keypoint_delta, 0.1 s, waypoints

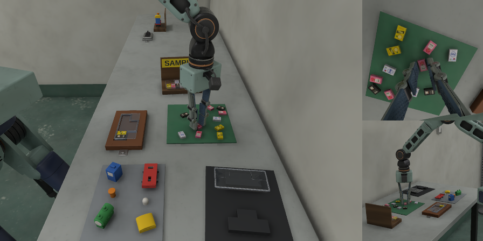R 53 443 591, 0 100 0, -81 0 -59, 22. Camera 1272, 0 60 80, 100 0 0

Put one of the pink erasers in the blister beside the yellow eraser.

R500500499492500497507500507
